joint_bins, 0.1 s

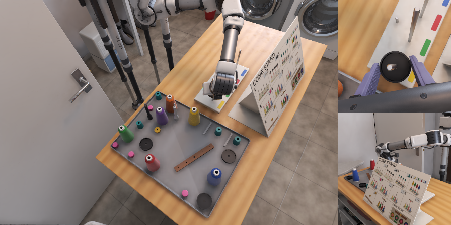R joints -40 105 104 96 69 105 165, 683 14 98, -40 31 -86, 61 80 1, 57. Torso joints 688. Base. Camera 1020 -397 820, -45 23 -86, 60 79 -11

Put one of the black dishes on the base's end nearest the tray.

129 124 131 128 132 125 127 109 128 128 128 128
